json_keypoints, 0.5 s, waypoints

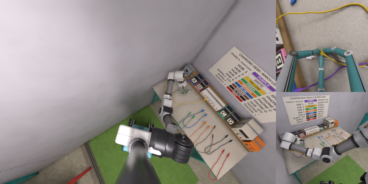R 573 -373 13, -12 -49 -86, 21 84 -50, 11, tips 0 -11 200, 11 4 199, -12 4 199. Base. Camera 30 11 1142, 35 9 -93, 24 -97 0
{"arm": {"points": [587.1, -314.1, 116.9, 569.7, -385.9, 21.1, 576.3, -360.0, 5.5], "thumb": [0.0, -11.1, 199.6], "index": [11.0, 3.7, 199.2], "middle": [-12.4, 3.7, 199.0]}, "base": [0.0, 0.0, 0.000]}

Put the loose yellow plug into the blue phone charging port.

{"arm": {"points": [585.9, -316.1, 115.8, 568.8, -383.1, 17.2, 573.0, -366.3, 7.2], "thumb": [0.0, -7.3, 198.1], "index": [5.1, 2.8, 197.7], "middle": [-5.6, 3.0, 197.1]}, "base": [0.2, -0.1, 0.000]}
